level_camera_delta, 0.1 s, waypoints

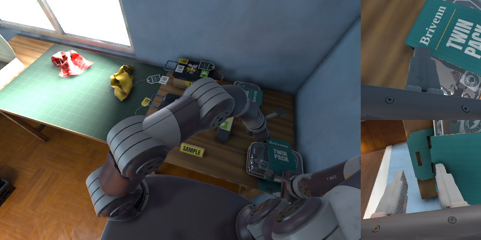R 367 691 140, 5 98 19, 29 -19 94, 42. L 357 656 337, 59 81 1, 1 0 -100, 0. Base. Camera 776, 0 84 54, 100 0 0

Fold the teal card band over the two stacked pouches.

R500500501501500499500 L555515490500500500500 B500500500
